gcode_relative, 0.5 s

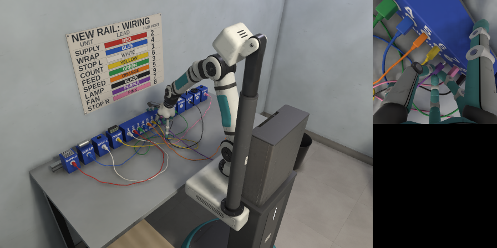R 614 -60 57, 39 3 -92, -14 -99 -9, 10, tips 0 -13 146, 104 -34 137, 8 11 147, -7 10 146, -100 -32 140. Base. Camera -408 812 969, 57 -60 -57, -72 -69 1

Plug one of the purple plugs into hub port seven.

G91 G1 X0.0 Y0.0 Z0.0 A0.0 B0.0 C0.0 S0.0
M100 (index) 1.2 -0.2 -1.0
M100 (middle) 1.0 1.1 -0.6
M100 (ring) -0.2 1.0 0.1
M100 (little) -7.1 -2.9 -4.4
